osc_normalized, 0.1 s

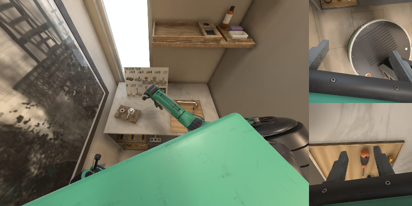R 566 -273 872, -8 -32 -94, 97 -24 0, 46. L 279 200 830, 18 -35 -92, -66 -74 15, 110. Base. Head -23 54. Camera 120 -29 1622, 54 -22 -81, -39 -92 0

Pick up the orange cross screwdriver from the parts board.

[-0.052, -0.166, -0.033, -0.052, 0.017, -0.017, 0.16, 0.000, 0.000, 0.000, 0.000, 0.000, 0.000, -1.00, 0.000, 0.000, 0.000, 0.000, 0.000]
